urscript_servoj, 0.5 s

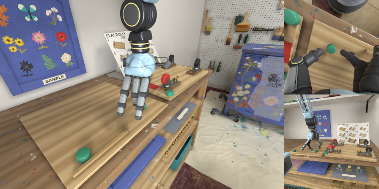R joints 24 31 13 125 -12 26 -101, 572 -87 59, 1 -1 -100, -16 99 -1, 56, tips 0 -41 176, 30 124 157, 0 38 178, -30 124 157. Torso joints 497. Base. Camera 357 304 321, 42 -77 -48, -89 -46 -4
servoj([0.4182, 0.5331, 0.2265, 2.1775, -0.2129, 0.4455, -1.7582])
rq_move(161)
set_thumb([0.000, -0.041, 0.176])
set_index([0.030, 0.124, 0.157])
set_middle([0.000, 0.038, 0.178])
set_ring([-0.030, 0.124, 0.157])
set_torso([0.497])
set_base([0.000, 0.000, 0.0000])

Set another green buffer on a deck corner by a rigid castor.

servoj([0.4074, 0.5787, 0.2144, 2.1628, -0.2255, 0.4215, -1.7398])
rq_move(181)
set_thumb([0.000, -0.034, 0.176])
set_middle([0.000, 0.031, 0.178])
set_base([0.000, 0.000, -0.0001])
